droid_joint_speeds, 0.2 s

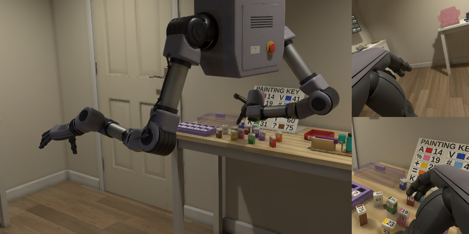R joints -44 9 124 -52 -49 113, 291 -385 122, 58 -5 -82, 29 -92 26, 65, tips 15 6 124, 24 86 126, 5 87 125, -11 40 66, -27 38 59. L joints -5 22 99 -10 -40 62, 532 435 123, 49 -8 -87, -72 -60 -34, 96, tips 15 12 123, 26 -105 124, 5 -106 125, -16 -106 122, -40 -102 103. Torso joints 681. Base. Camera -894 1155 572, 71 -67 -22, -69 -72 -3

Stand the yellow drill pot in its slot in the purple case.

[0.48, -0.40, 0.00, 0.16, -0.51, -0.93, 0.52, 0.000, 0.032, 0.000, -0.003, -0.032, 0.000, 0.000, -0.035, 0.000, 0.000, 0.000, 0.000, 0.000, 0.000, 0.000, 0.00, 0.00, 0.00, 0.00, 0.00, 0.00, 0.00, 0.000, 0.000, 0.000, 0.000, 0.000, 0.000, 0.000, 0.000, 0.000, 0.000, 0.000, 0.000, 0.000, 0.000, 0.000, 0.000, 0.000, 0.000, 0.00]
